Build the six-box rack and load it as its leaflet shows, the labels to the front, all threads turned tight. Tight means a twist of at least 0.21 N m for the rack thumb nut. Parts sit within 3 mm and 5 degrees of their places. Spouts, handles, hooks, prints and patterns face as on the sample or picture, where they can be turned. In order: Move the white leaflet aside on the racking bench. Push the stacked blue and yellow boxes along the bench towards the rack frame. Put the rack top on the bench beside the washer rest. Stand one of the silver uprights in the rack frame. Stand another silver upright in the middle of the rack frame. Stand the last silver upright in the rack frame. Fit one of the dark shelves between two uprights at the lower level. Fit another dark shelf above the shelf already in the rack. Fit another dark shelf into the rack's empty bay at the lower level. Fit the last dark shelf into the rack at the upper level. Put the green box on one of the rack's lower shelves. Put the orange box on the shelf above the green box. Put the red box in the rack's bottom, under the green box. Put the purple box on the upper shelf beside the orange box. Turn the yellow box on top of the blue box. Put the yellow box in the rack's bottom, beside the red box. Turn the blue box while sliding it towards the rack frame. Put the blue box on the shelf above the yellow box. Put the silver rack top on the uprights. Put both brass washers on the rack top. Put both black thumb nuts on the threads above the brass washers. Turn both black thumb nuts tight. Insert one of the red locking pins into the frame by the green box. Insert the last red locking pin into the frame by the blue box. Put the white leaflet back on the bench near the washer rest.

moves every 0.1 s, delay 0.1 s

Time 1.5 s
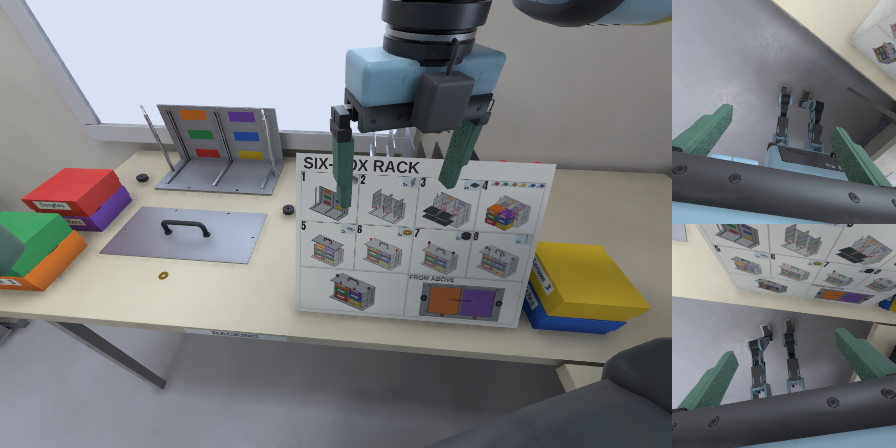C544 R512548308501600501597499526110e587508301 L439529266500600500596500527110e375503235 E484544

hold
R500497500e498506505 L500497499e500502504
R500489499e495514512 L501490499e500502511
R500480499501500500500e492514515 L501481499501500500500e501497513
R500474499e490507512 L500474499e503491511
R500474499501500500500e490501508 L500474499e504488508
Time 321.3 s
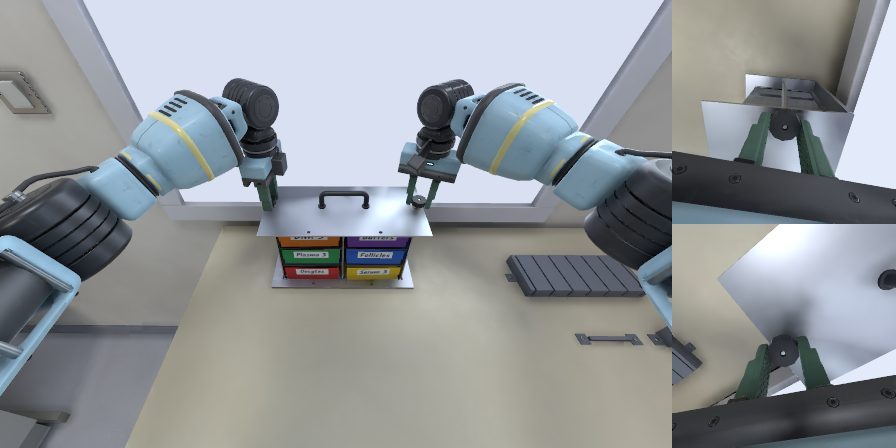C543 R542601367500600500418500558031e581551301 L458599367499600500534500594031e417558304 E500544

R500499500500559498500 L500500502499559500500
R500499500500558499500e499498501 L500500503499559500500
R499499501500548499500 L501500503499549500500
R499499501500533499500 L502500504500534500500
R499499502500523500500 L502500504500524500500
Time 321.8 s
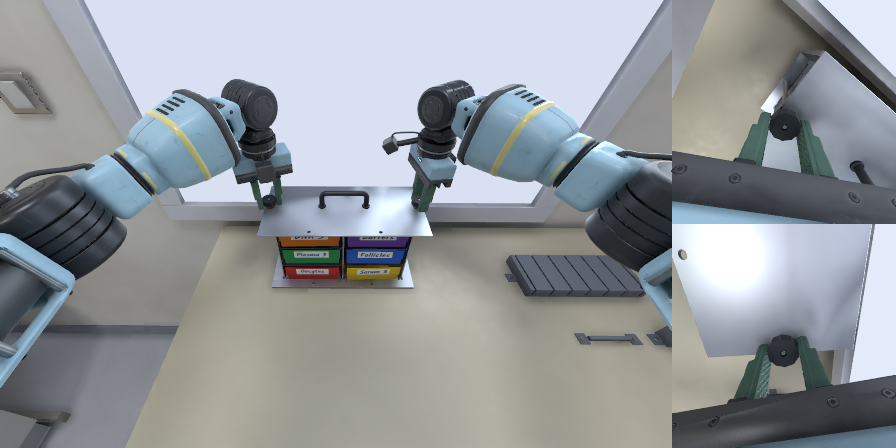C543 R543601367501600500496500600031e582552301 L458599367499600499595501530031e416557304 E500544

R499499502500519500500 L502500505500520500500
R499499502500519500500 L503500505500520500500e503494501
R499499502500519500500 L503500504501520500500
R499500502500529500500 L503500504501530500500
R499499503500545500500e498497500 L504500505501546499500
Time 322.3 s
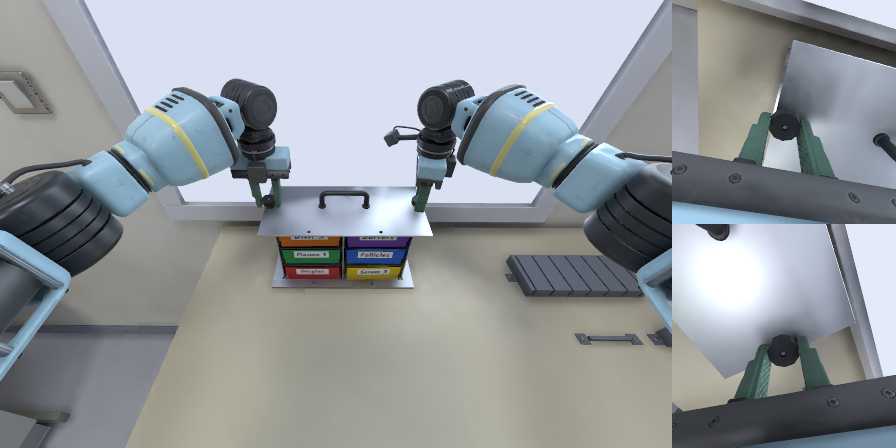C543 R543601367501600500537500593031e582552301 L457599367499600499599501488031e416556304 E500544

R499499503500555499500 L504500505500556499500
R499500504501558499500 L505500504500559499500
R500500504501558499500 L506500504500560499500
R500500504501559499500e499500500 L507500503500560499500
R501500505502559499500e500498500 L507500503500559498500
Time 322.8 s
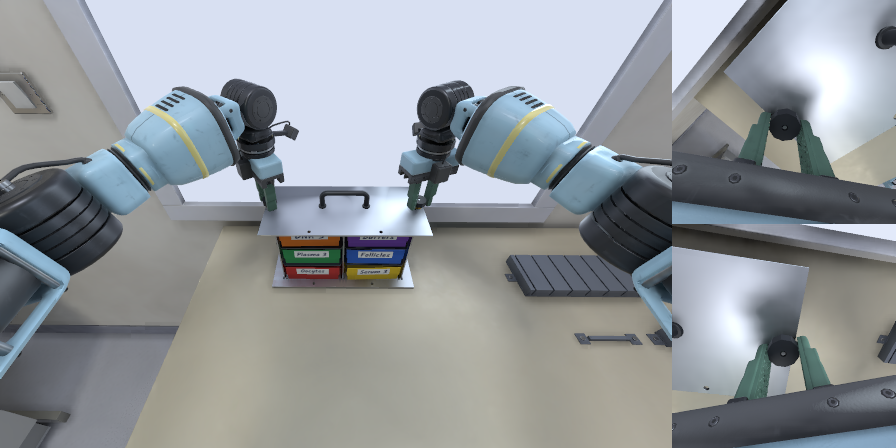C543 R542601367500600498599500513031e581553301 L457599368498600500538500408031e416555304 E500544

R501500505502558498500e499499500 L508500502499560498500
R502500505501558498500e498500501 L508500501499560499500
R502500505501559498500 L508500500498560499500
R503500505501559498500 L508500500498560499500e503496501
R503500504501559498500 L507500499498560499500e503495501
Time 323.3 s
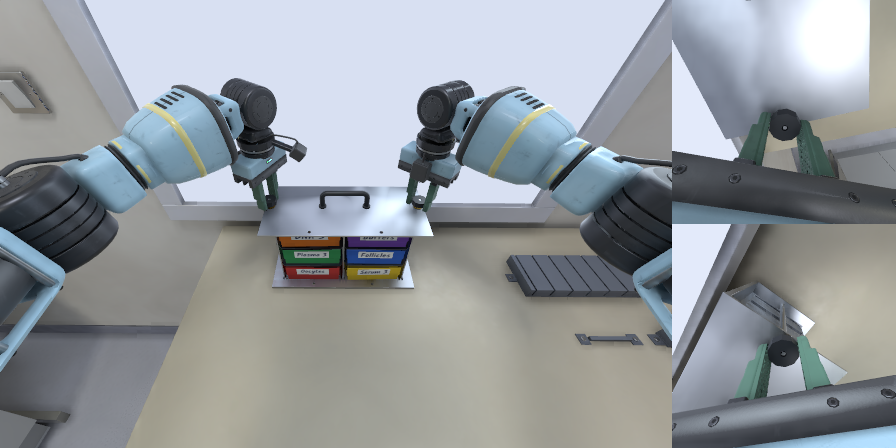C543 R542601366499600499557500418031e582554301 L457599368499600501435500424031e416553304 E500544

R504500504501558498500 L507500498498559499500e502497501
R504500504500558498500 L506500498497559500500e503498500
R504500503500559498500 L506500497497560500500e504498501
R504500502500559498500 L505500497498559500500e503498501
R504500502500544498500 L504500497498544500500
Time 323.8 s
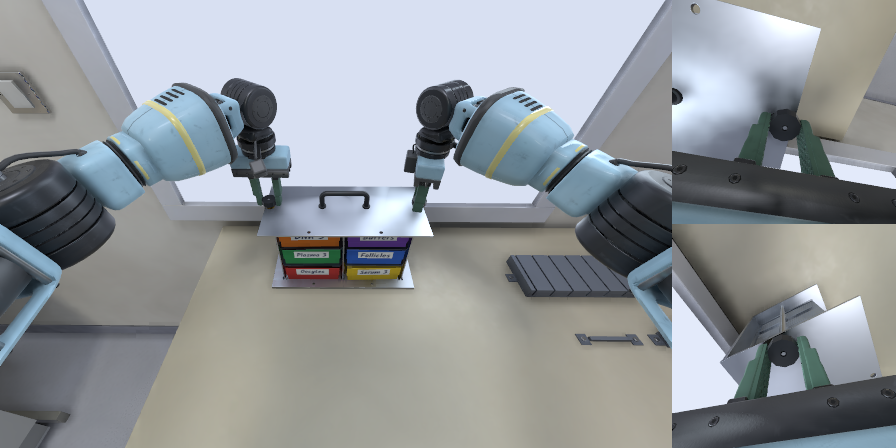C544 R542601367500600499454499411031e581555301 L458600368500600501402500522031e416552304 E500544

R504500501500520499500 L503500497499521501500
hold
R504499501501501499500
hold
R501500499500500500500 L501500499500500500500
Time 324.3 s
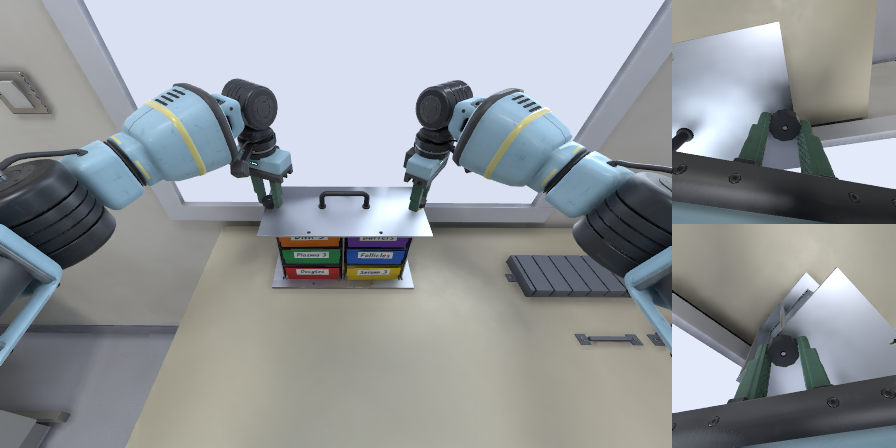C544 R542601367500600499439499421031e580555301 L458600368500600501408500540031e416552304 E500544

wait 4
R500500499500500500500 L500500499
hold
hold
hold
R500500499500500500510 L500500500500500500510
R500500499500500500508 L500500500500500500508
hold
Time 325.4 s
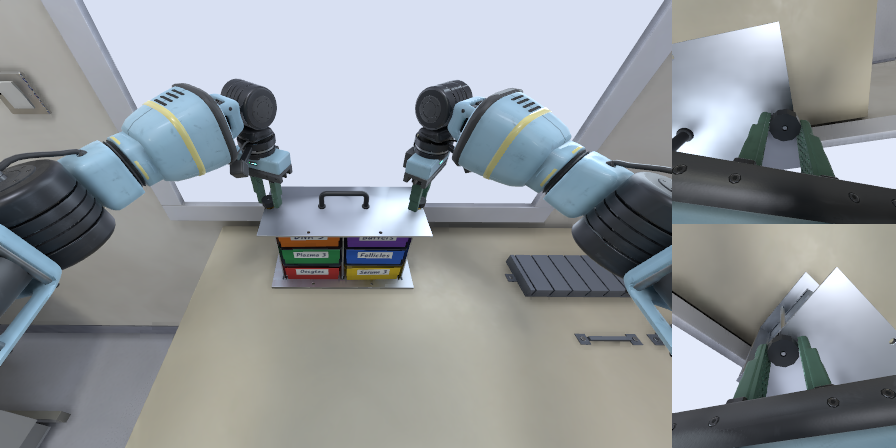C544 R541601367500600499439499421039e580555301 L457600368500600501408500540038e415552304 E500544

hold
R501500501500493500500 L500499499499493500500
R504498501501472499500 L501498497499473500500
R505497501501453500500 L502498495499454500500
R503498500500445500500 L501499496500445501500
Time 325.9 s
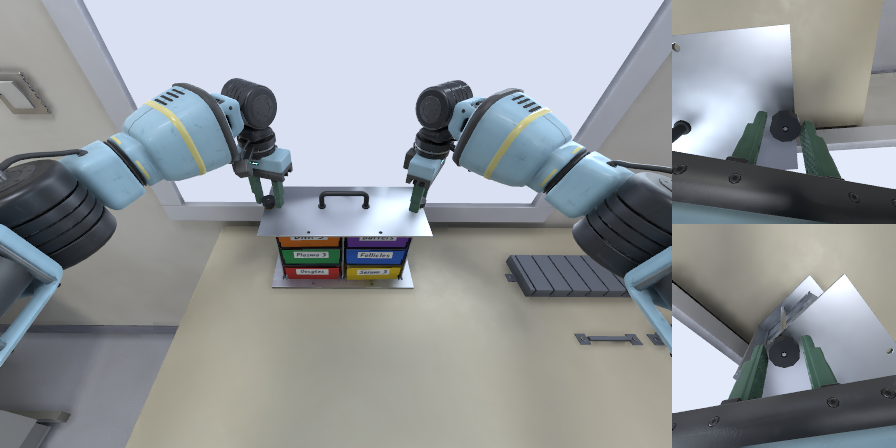C544 R542601367501600500463501407039e581555301 L458599367500600500401500514039e415553304 E500544

R501500500499443500500e501495500 L500500499500442501500e500500500
R500500500499442500500 L500500501500442500500
R500500501500442501500 L500499501501442500500
R499500500500442501500 L500500499500442501500
R500500500500442501500e500496500 L500500500500442501500e501500500
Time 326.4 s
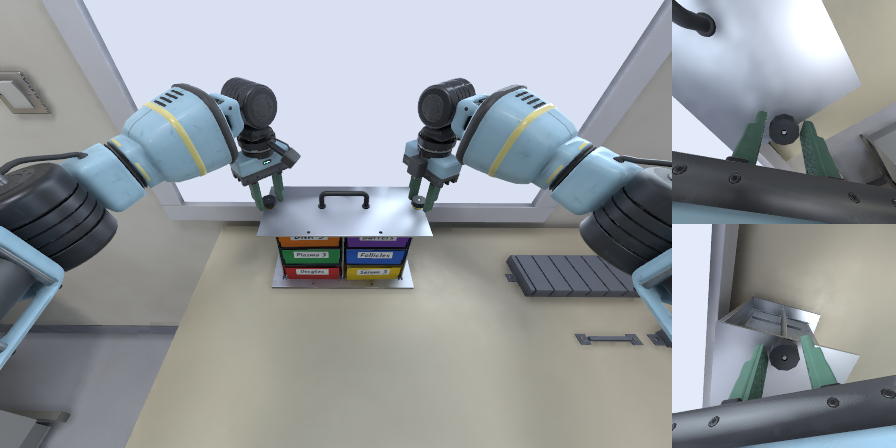C544 R543600367501600501564500423039e581554301 L458599367500600499441499419039e415554304 E500544

R500500500499441500500 L500500500500442501500
R500499500499442500500 L500500500501442501500
R500501499499442500500 L500501500501441500500
R500500500500442501500e501497500 L500500500501442500500e499500500
R500500500500441501500 L500500500500442500500
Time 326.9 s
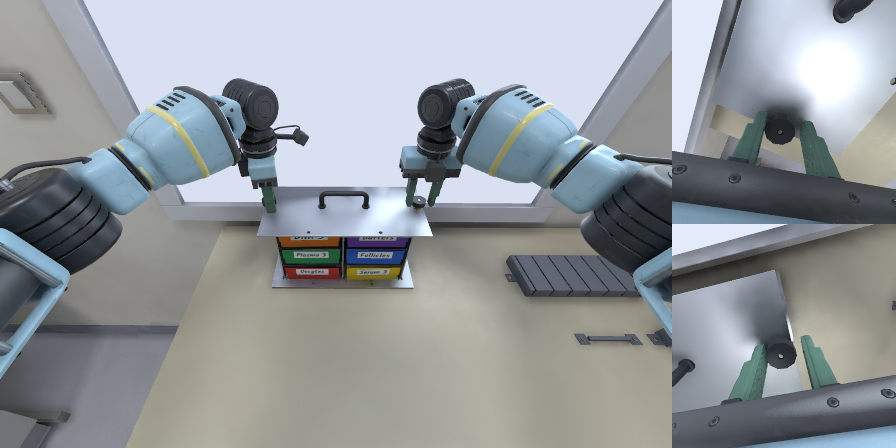C544 R543601367501600500598499521039e581552301 L458599367500600500544500410039e416555304 E500544

R501500500500442500500 L500499500500442500500
R501500500500442500500 L500501499500442501500
R500500500499442500500e500497500 L500500499500442501500e500501500
R500500500499441500500 L500500500500441500500
R500500500500441500500 L500500500501441500500
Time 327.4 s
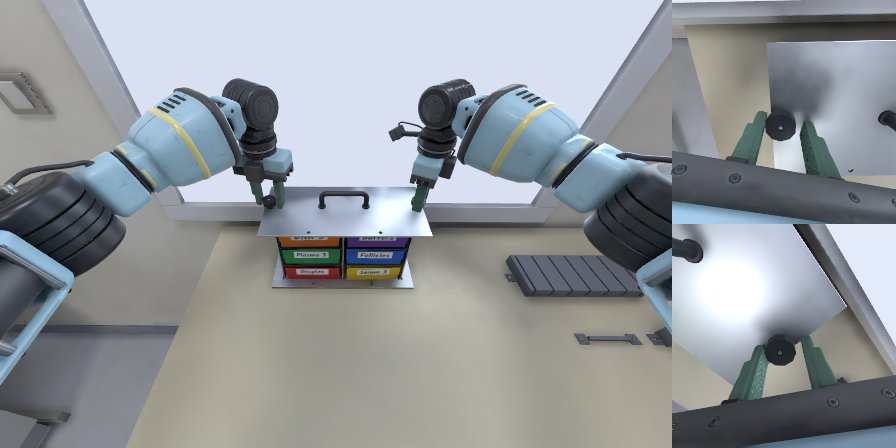C544 R543601367501600500527500596039e581552301 L458599367500600499600500497039e416556304 E500544

R499499500500442501500 L500500500501442501500
R500500500500442501500e500496500 L500500500500442501500e501501500
R500500500500442500500 L500500500500442500500
R500499500500442500500 L500499500501442500500
R500500500499442500500 L500501500501442500500
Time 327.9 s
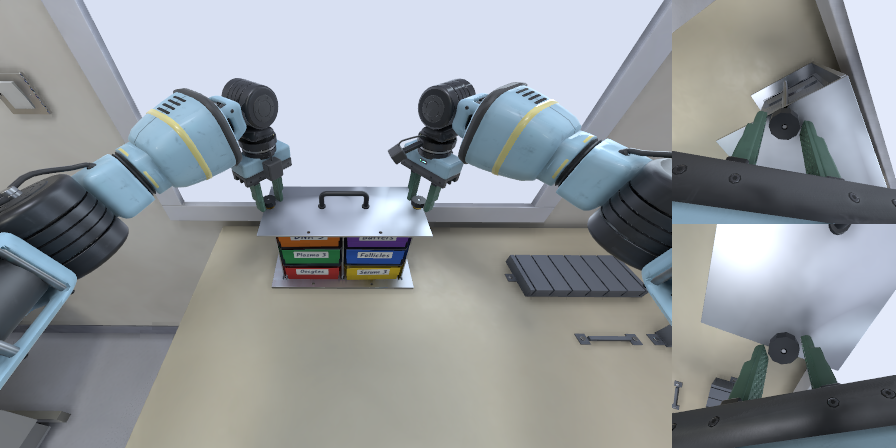C544 R543600367501600501427500568039e582551301 L458599367500600499549501587039e416558304 E500544

R500500500499442500500 L500500500500442501500e501502500
R500500500499442501500e500497500 L500500500500442501500
R500500500500448501461 L500500500501447500461
R500499500500468500500 L501500500501468500500
hold
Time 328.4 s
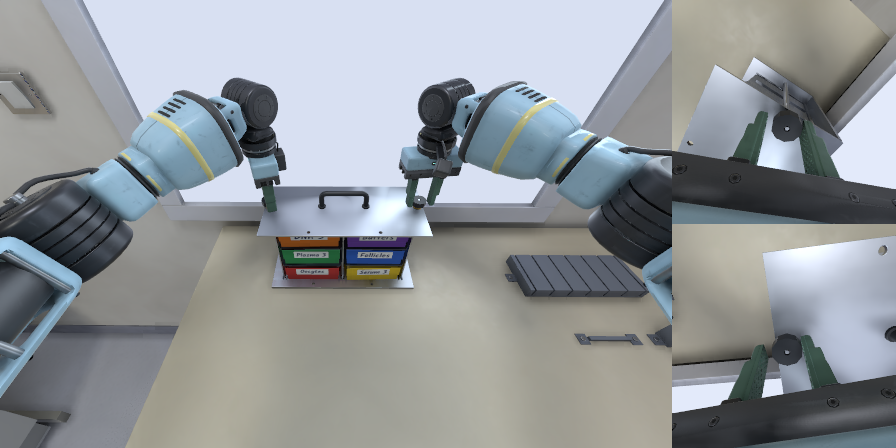C544 R542600367500600500403500475032e581550301 L458599367500600500452500588031e417559303 E500544

R504501500500499500500 L502500497499499500500
hold
hold
R504501499500507499500 L502500497499506500500
R504501499500528499500 L502500497499527500500
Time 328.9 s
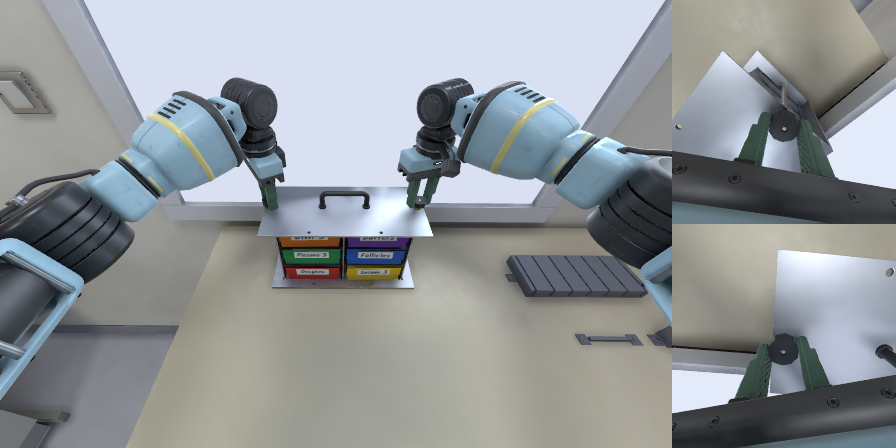C544 R542600367500600500404500474030e582550301 L458599367500600500451500587031e417559304 E500544

R504501499500548499500 L502500497499548500500
R504501499500557499500e501499500 L502500497499558500500
R503501499500559499500e501498500 L502500497498560500500
R503501499500560498500 L502500497498560500500
R503501499500560498500 L502500498498560500500e499494500
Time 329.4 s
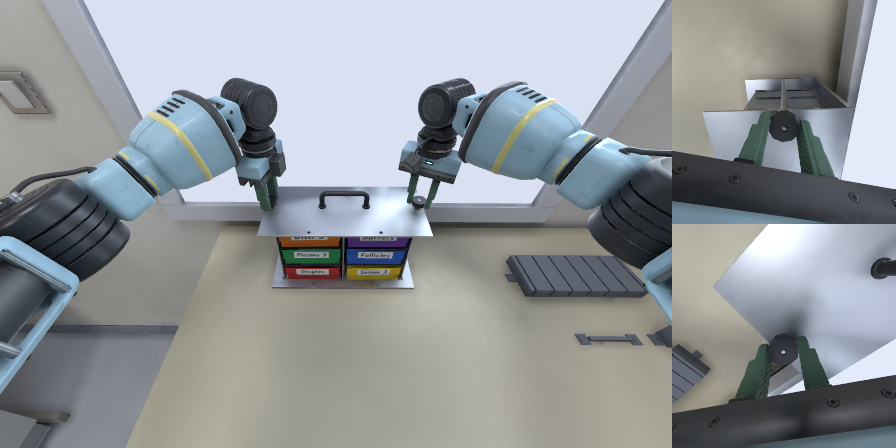C544 R542600367500600500425499566030e582551301 L458599367500600500545500589031e416558304 E500544

R502501500500559498500 L502500498498560500500
R502501500500559498500 L502500498498560500500
R502501500500558498500e498499500 L503500498498560500500
R501501501500558498500 L503500498498560500500
R501501501500558499500 L503500499498560500500
